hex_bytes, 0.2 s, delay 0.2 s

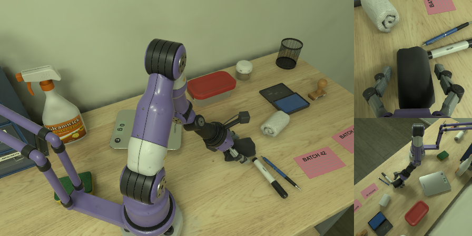R 180 640 496, 70 70 14, 19 0 -98, 77. Camera 666, -1 71 70, 100 2 0

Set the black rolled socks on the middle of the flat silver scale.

8047FF7F78008008008BA
